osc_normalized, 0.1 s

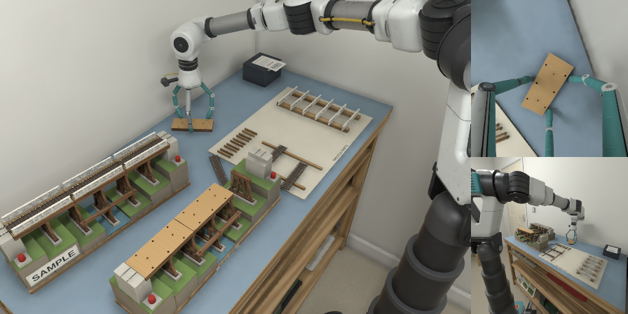R 542 -639 19, 0 0 -100, -15 -99 0, 93, tips 0 -52 200, 46 27 199, -47 27 199. Base. Camera 500 481 817, -7 -75 -66, -100 9 0

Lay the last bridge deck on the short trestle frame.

[0.001, -0.005, -0.014, 0.000, 0.000, 0.000, -0.06, 0.000, 0.000, 0.000, 0.000, 0.000, 0.000, 0.000, 0.000, 0.000, 0.000, 0.000, 0.000]
